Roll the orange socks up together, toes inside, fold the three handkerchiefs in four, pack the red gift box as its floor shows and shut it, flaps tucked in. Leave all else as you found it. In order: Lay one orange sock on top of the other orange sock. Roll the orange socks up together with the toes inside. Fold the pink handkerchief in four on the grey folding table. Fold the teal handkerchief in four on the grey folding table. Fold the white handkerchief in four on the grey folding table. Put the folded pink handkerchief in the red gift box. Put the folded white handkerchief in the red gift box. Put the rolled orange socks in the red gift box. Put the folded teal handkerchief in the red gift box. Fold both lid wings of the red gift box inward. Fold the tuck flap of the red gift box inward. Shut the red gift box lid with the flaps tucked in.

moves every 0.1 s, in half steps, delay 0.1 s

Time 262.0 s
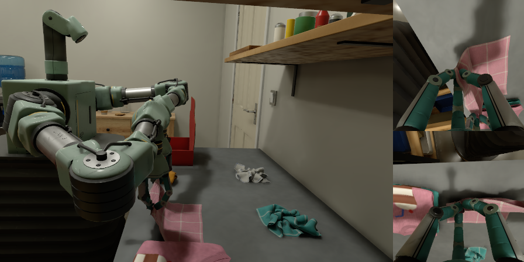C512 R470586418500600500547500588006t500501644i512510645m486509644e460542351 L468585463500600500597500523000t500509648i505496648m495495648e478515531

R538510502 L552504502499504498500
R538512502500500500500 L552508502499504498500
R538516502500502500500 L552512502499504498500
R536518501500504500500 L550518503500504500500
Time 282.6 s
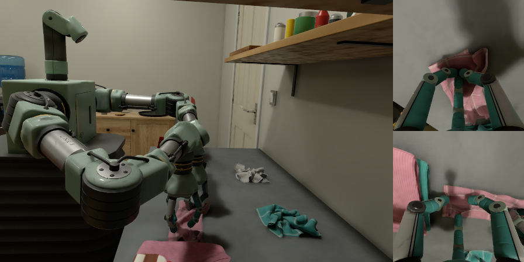C512 R489598419500600500544500590042t500471647i525514647m474515647e462547355 L499606459500600500599500511006t500511646i510495646m491495647e479528524

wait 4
R496500500 L496494502
R493504499 L496488502
R489506496 L496480502502502499500
R489506496 L496478502m501500500
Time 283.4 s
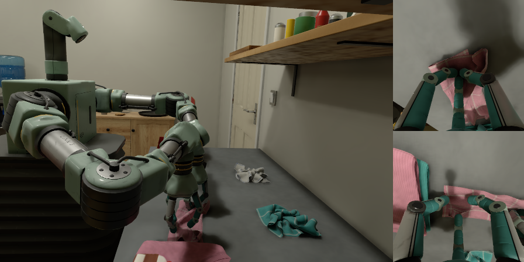C512 R489598419500600500544500590042t500471647i525514647m474515647e462547354 L499606459500600500599500511007t500512647i510495646m490495647e479527524

R490504498 L496480502t500499499
L498488501500500500500
hold
hold
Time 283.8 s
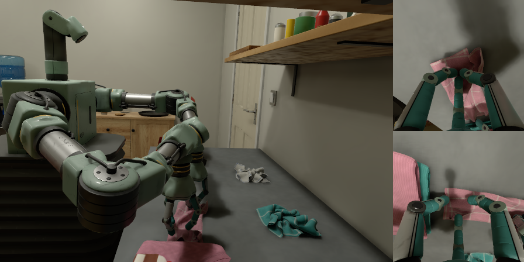C512 R488600418500600500544500590042t500471647i525514647m474515647e461548354 L498603459500600501600499510006t500511646i510495646m490495647e479525524

hold
hold
R496500500t500504500i497498500m504498500 L492496502t500505500i504497500m496497500
R495504498498502501500t500503499i495497498m505497498 L488494503t500513500i511493500m489493500
R492506497t500503500i497498500m503498500 L486494504500502500500t500515500i513492500m487492500
